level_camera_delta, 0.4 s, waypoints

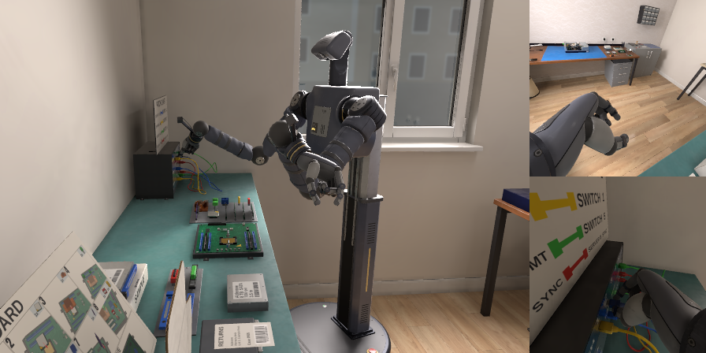R -414 399 1965, -58 82 3, 0 -3 100, 0, tips 10 37 123, 16 58 126, 6 45 63, -10 43 56, -22 42 51. L 151 290 918, -1 74 -67, -100 0 2, 17, tips 15 -24 124, 15 -70 125, 6 -43 74, -10 -40 66, -22 -39 59. Base. Camera 577, 0 25 97, 100 -1 0

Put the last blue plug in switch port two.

R496503499500499501500t499499500i500501500m500500500r500500500l500500500 L496501499500500500501t500501500i500500500m500500500r500500500l500500499 B500500501
